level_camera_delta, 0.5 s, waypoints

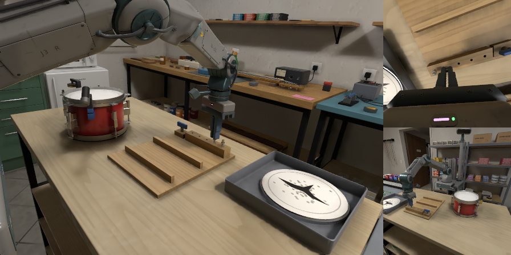R 95 309 715, 0 100 -1, -53 1 85, 5. Base. Camera 381, 2 37 93, 100 -6 0

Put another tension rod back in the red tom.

R483433511500500500495 B500500500
